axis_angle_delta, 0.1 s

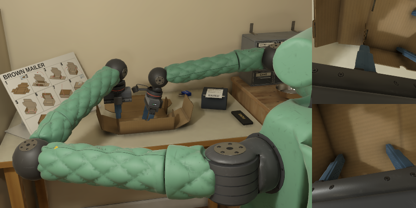R 798 164 17, 7 27 -96, 97 -26 0, 94. L 773 299 87, 17 -4 -99, -25 -97 0, 0. Camera -534 713 698, 84 -38 -38, -42 -91 -2

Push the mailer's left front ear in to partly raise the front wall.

right position: 0.0 0.1 -1.4; rotation: -0.40 -0.69 0.60 0.1; gripper: 9.5
left position: 1.5 -0.3 -0.7; rotation: 0.13 -0.99 -0.09 0.2; gripper: 0.1
